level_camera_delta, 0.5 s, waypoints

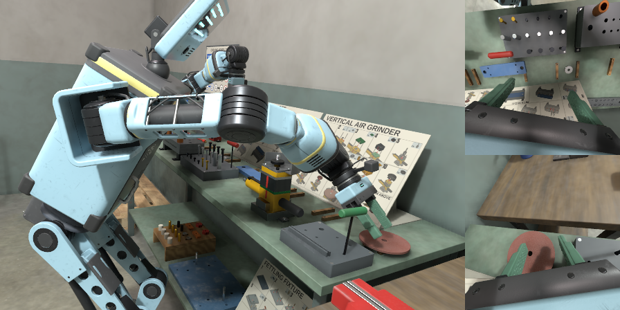R 379 344 765, 56 70 -45, -65 4 -76, 62. L 19 152 1434, 2 100 1, -18 0 98, 106. Base. Camera 407, 2 24 97, 100 -7 0

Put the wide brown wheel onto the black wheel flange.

R503536502500500500500 L500500500
